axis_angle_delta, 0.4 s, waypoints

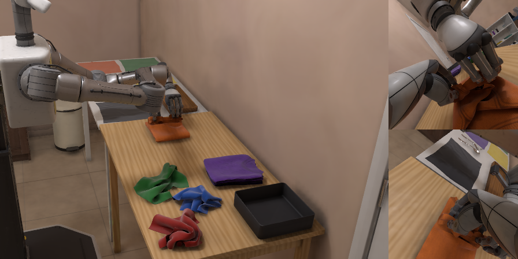R 587 137 845, -3 -37 -93, 7 93 -37, 5, tips 17 41 133, 24 62 135, 6 62 134, -12 58 132. L 687 135 846, -1 -57 -82, 2 82 -57, 3, tips 18 -44 132, 25 -63 135, 7 -63 135, -12 -59 131. Base. Camera 19 -1720 1747, 35 83 -44, 93 -37 4

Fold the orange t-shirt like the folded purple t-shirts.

right position: 0.0 0.2 0.0; gripper: 0.0; thumb: 0.1 1.4 -0.5; index: -0.1 -0.8 -0.3; middle: 0.0 -0.4 -0.2; ring: 0.0 -0.1 0.0
left position: 0.0 0.1 -0.1; gripper: 0.0; thumb: 0.0 -1.1 -0.3; index: -0.1 0.9 -0.3; middle: 0.0 0.4 -0.2; ring: 0.0 0.0 0.0
base: 0.0 0.0 0.0
